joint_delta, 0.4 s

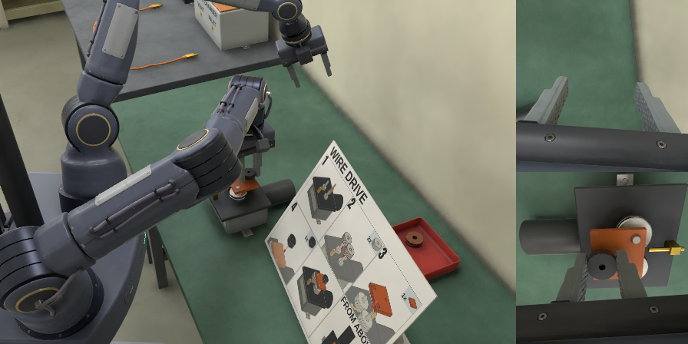R joints -30 77 47 64 -59 79 -38, 399 229 122, 0 0 -100, -88 -48 0, 29. L joints 24 22 9 81 -32 53 93, 545 442 256, 32 16 -93, 93 12 34, 70. Torso joints 578. Base. Camera 461 -807 1023, -3 76 -65, 100 4 0

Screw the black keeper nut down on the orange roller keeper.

R474481440496556472992471 L500501500499500500499500 B500500500
